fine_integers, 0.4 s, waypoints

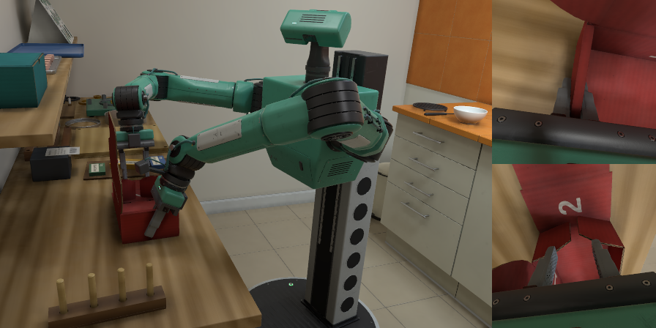R 598 -89 83, 3 24 -97, -99 16 1, 49. L 636 140 27, 45 -7 -89, -17 -99 -1, 10. Base. Camera 916 1039 538, -48 -80 -34, -86 50 4
59776,-8850,8317,-19116,22501,2471,4917,63619,13991,2677,30100,-2533,7330,962,0,0,0

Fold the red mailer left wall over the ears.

60148,-7235,7191,-19159,22616,2482,5067,63546,13750,2265,30056,-2548,7315,788,-10,-4,3
